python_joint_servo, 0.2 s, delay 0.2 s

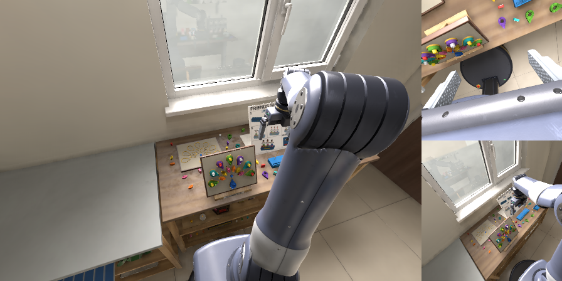R joints 27 23 79 0 78 -27, 450 -198 336, 0 0 -100, 0 -100 0, 110. Torso joints 497. Base. Camera 22 137 785, 69 -12 -71, -18 -98 0
arm.servo_j([0.469, 0.398, 1.381, -0.001, 1.364, -0.469])
arm.gripper.move(0.110)
torso.move(0.497)
base.move(0.000, 0.000, 0.000)

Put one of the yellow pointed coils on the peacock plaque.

base.move(0.028, -0.047, 0.076)
